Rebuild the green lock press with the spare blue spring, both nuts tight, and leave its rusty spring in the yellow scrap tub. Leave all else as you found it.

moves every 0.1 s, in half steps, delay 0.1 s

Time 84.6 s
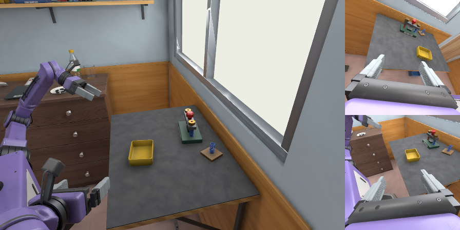C530 R447603337503545589600493500094e447643235 L412601464585552490504475403094e308633464

hold
R500498500 L500498500
R500492500e500492500 L500492500e500492500
R500482500e500482500 L500482500e500482500
R500472500e500472500 L500472500e500472500
R500462500e500462500 L500462500e500462500
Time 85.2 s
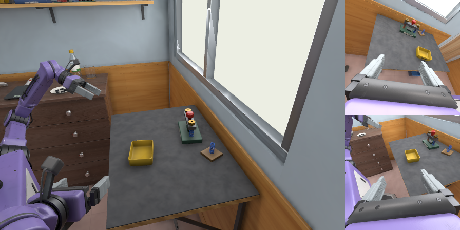C530 R447600337503545589600493500094e447641235 L412599464585552490504475403094e308631464

R500452500e500452500 L500452500e500452500
R500442500e501442501 L500442500e500444500
R500432500e503434500 L500434500e503436500
R500430500e503432500 L500430500e504434502
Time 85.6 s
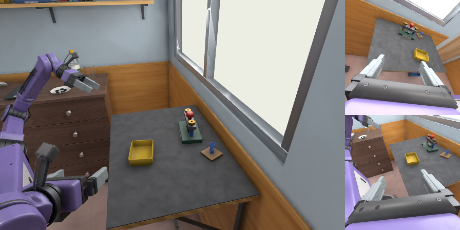C530 R447593337503545589600493500094e447635235 L412592464585552490504475403094e308625464

R500436500e501436501 L500436500e503438500
R500442500e500442500 L500440500e500442500
R500444500e500444500 L500444500e500444500
R500444500e500444500 L500444500e500444500
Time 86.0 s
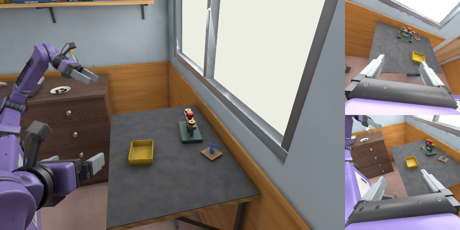C530 R447583337503545589600493500094e447624235 L412581464585552490504475403094e308615464

R500446500e500446500 L500446500e500446500
R500448500e500448500 L500448500e500446500
R500446500e500446500 L500446500e500446500
R499446499e500446500 L500446500e500446500
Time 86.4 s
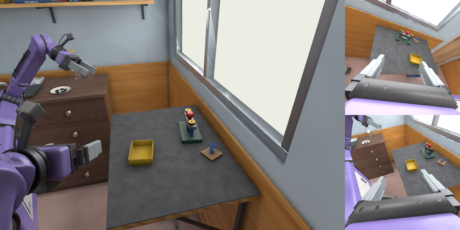C530 R447574337503545589600493500094e447615235 L412572464585552490504475403094e308606464

R499446499e500446500 L500446500e500446500
R500446500e500446500 L500446500e500446500
R500446500e500448500 L500446500e500446500
R500444500e500444500 L500444500e500444500
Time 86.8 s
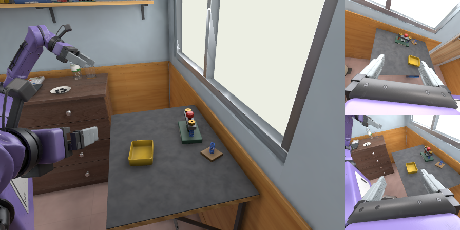C530 R447565337503545589600493500094e447607235 L412564464585552490504475403094e308597464

R500444500e500444500 L500444500e500444500
R500442500e500442500 L500442500e500444500
R500446500e500446500 L500446500e500446500
R500448500e500448500 L500448500e500448500
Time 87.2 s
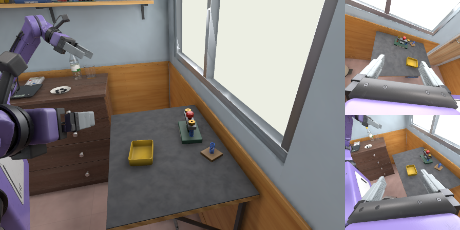C530 R447556337503545589600493500094e447598235 L412555464585552490504475403094e308588464

R500450500e500450500 L500450500e499450499
R500448500e500448500 L500448500e500448500
R500446500e500446500 L500446500e500446500
R500446500e500446500 L499446499e500446500
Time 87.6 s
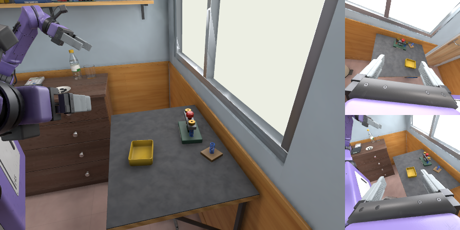C530 R447548337503545589600493500094e447589235 L412546464585552490504475403094e308580464

R500446500e500446500 L500446500e500446500
R500446500e500446500 L500446500e500446500
R500448500e500448500 L500446500e500446500
R500448500e500448500 L500446500e500446500
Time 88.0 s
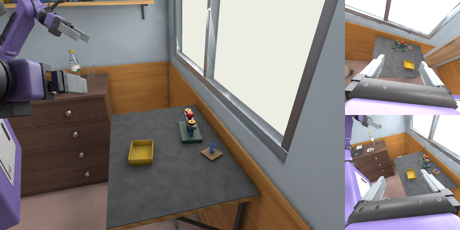C530 R447539337503545589600493500094e447581235 L412538464585552490504475403094e308571464

R500448500e500448500 L500448500e500448500
R500448500e500448500 L500448500e500448500
R500450500e499450499 L500452500e499450499
R500458500e496458498 L500458500e496454498
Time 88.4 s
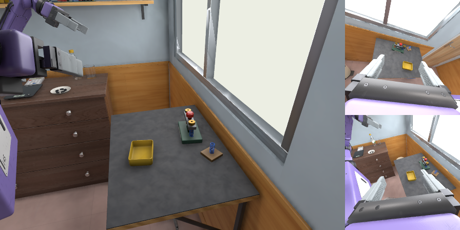C530 R447531337503545589600493500094e447572235 L412529464585552490504475403094e308563464

R500468500e496468498 L500470500e496466498
R500480500 L499480499e497478500
hold
hold
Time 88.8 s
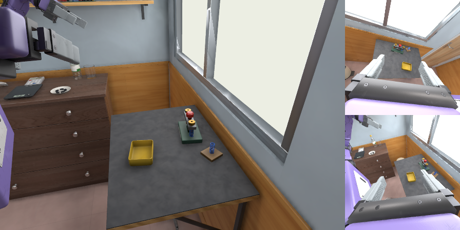C530 R447526337503545589600493500094e447566235 L412525464585552490504475403094e308557464

R500498500
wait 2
B500500503
B500500513
B500500529
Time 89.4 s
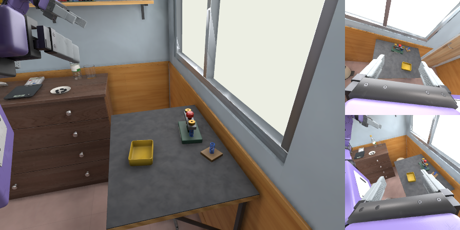C530 R447526337503545589600493500094e447566235 L412524464585552490504475403094e308556464

L499500501 B500500546
L496500504 B500500559
R497498503 B500500568
B500500573
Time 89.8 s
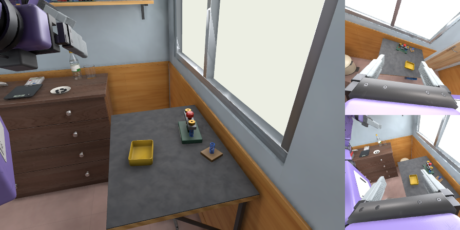C530 R447526347493545589599493512094e458566245 L397524469585552500515475404094e294556457

B500500574
R500500500 B500500571
B500500564
B500500553
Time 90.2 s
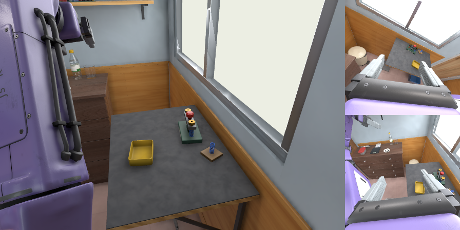C530 R442526367472545585594493534094e479566273 L366524474583552520537475410094e266556436

B500500540
B500500524
L504500499 B501500506
R503500497 B507500488
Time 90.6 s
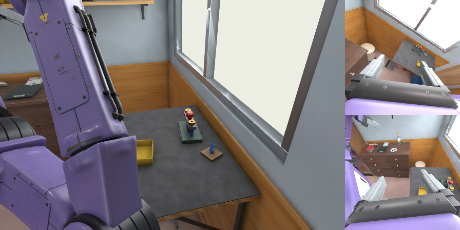C530 R439526375464545582590493544094e484566283 L352524474581552528546475415094e259556428

L506500500 B516500472
R506500500 B525499456
L509504508 B533498443
L510502505 B539498433
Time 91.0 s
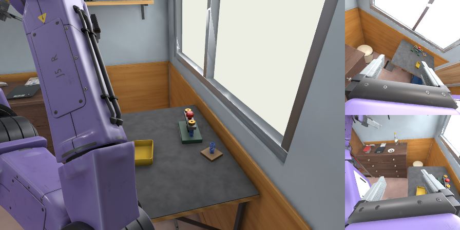C530 R444526374469545584592493538094e483566279 L364524478582552523540475412094e268556440

B543497428
B545497425
B544497425
B541497432
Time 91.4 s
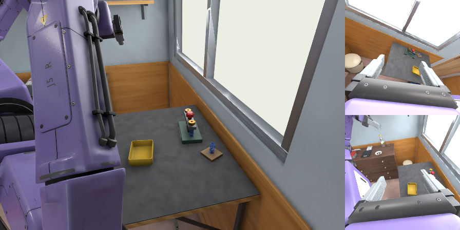C530 R460526370487545589598493518094e478566269 L404524489585552505521475405094e301556470

B535498439
B529498453
B520499467
L493498498 B511499482
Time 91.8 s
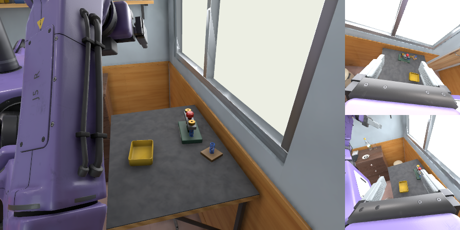C530 R474526364503545589600493500094e473566261 L439524491584553490504475403094e334556491

L492498499
R494498500
hold
hold
